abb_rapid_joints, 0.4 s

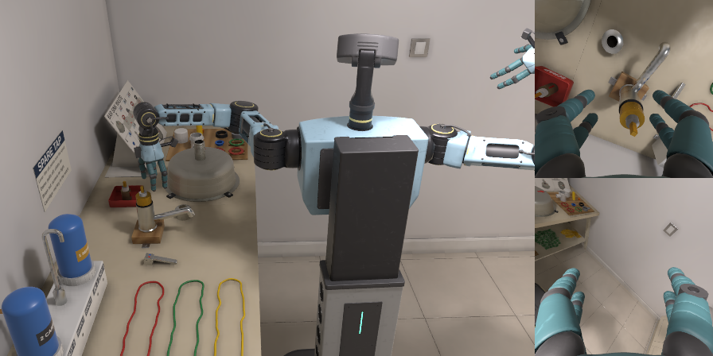R joints 92 121 -35 97 -48 95 -141, 265 -500 1352, 79 29 -53, 55 -72 42, 112, tips 19 -66 131, 19 66 131, -19 66 131, -19 -66 131. L joints 86 9 82 102 -88 -99 -84, 255 598 1012, -1 0 -100, -89 -46 0, 75, tips 19 46 131, 19 -46 131, -19 -45 131, -19 45 131. Torso joints 709. Base. Camera -1166 326 1808, 87 -6 -49, -7 -100 0
T_ROB_R: MoveAbsJ [92.1,121.1,-35.4,96.8,-48.2,94.8,-141.1], vmax, fine, tool0;
T_ROB_R: g_MoveTo 111.7;
T_ROB_R: Set_thumb [18.6,-65.8,131.2];
T_ROB_R: Set_index [18.6,65.7,131.2];
T_ROB_R: Set_middle [-18.6,65.7,131.2];
T_ROB_R: Set_ring [-18.6,-65.7,131.2];
T_ROB_L: MoveAbsJ [86.4,9.1,82.0,102.1,-88.5,-98.8,-83.8], vmax, fine, tool0;
T_ROB_L: g_MoveTo 75.1;
T_ROB_L: Set_thumb [18.5,45.6,131.2];
T_ROB_L: Set_index [18.6,-45.8,130.8];
T_ROB_L: Set_middle [-18.6,-45.4,131.1];
T_ROB_L: Set_ring [-18.6,45.4,131.0];
Set_torso [709.4];
Set_base [0.0,0.0,0.0];

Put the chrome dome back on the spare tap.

T_ROB_R: MoveAbsJ [92.4,121.3,-35.9,97.0,-48.2,94.6,-141.3], vmax, fine, tool0;
T_ROB_L: MoveAbsJ [82.9,-1.7,90.4,106.1,-82.8,-91.8,-18.8], vmax, fine, tool0;
T_ROB_L: Set_thumb [18.6,45.9,131.5];
T_ROB_L: Set_index [18.6,-45.7,130.9];
T_ROB_L: Set_middle [-18.6,-45.3,131.2];
T_ROB_L: Set_ring [-18.6,46.1,131.0];
Set_torso [710.8];
Set_base [-0.1,0.0,0.0];
